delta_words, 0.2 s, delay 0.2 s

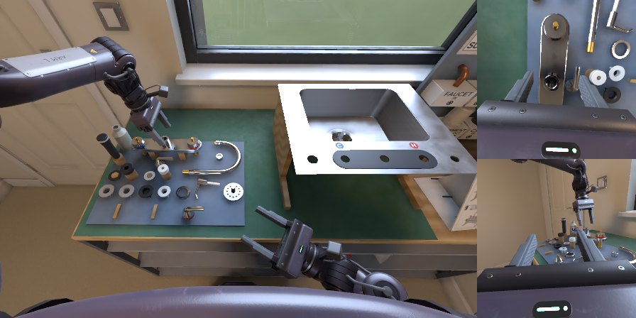R 35 459 158, -86 -19 47, 48 0 88, 65. L -255 509 492, 27 96 -1, -2 0 -100, 73. Base. Head 0 53. Camera 645, 0 80 60, 100 0 0

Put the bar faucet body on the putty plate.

R right 0 tipaway 0 L left 9 down 14 away 7 tipright 1 B500500500
